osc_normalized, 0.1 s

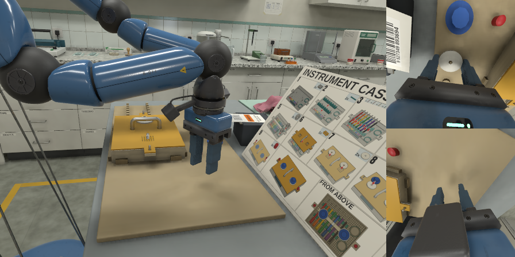R 548 -250 69, 0 0 -100, 50 -87 0, 38. L 648 51 33, 0 -3 -100, -100 0 0, 55. Base. Camera 395 -731 355, 23 90 -38, 97 -23 6

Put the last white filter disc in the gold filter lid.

[0.000, 0.000, 0.000, 0.000, 0.000, 0.000, 0.18, -0.003, 0.001, -0.001, 0.000, 0.000, 0.000, 0.67, 0.000, 0.000, 0.000]
